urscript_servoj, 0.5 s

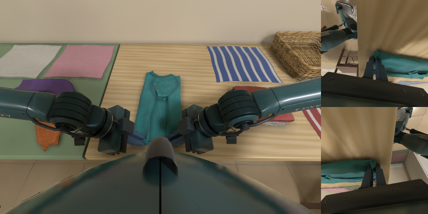R joints 92 46 -114 137 -115 41 6, 301 -38 18, 8 55 -83, -99 -1 -11, 9. L joints 89 52 -111 139 -116 44 2, 300 61 18, 11 -53 -84, 99 1 12, 8. Torso joints 306. Base. Head 0 52. Camera 104 0 427, 62 0 -79, 0 -100 0
servoj([1.6069, 0.7975, -1.9929, 2.3841, -2.0155, 0.7135, 0.1019]) # right
rq_move(234) # right
servoj([1.5540, 0.9025, -1.9440, 2.4246, -2.0225, 0.7717, 0.0422]) # left
rq_move(236) # left
set_torso([0.306])
set_base([0.000, 0.000, 0.0000])
set_head([-0.0010, 0.9061])

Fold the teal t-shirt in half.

servoj([1.6114, 0.7913, -1.9940, 2.3672, -1.9961, 0.7146, 0.0839]) # right
rq_move(241) # right
servoj([1.5568, 0.8996, -1.9449, 2.4026, -1.9907, 0.7621, 0.0137]) # left
rq_move(243) # left
set_head([0.0009, 0.9055])
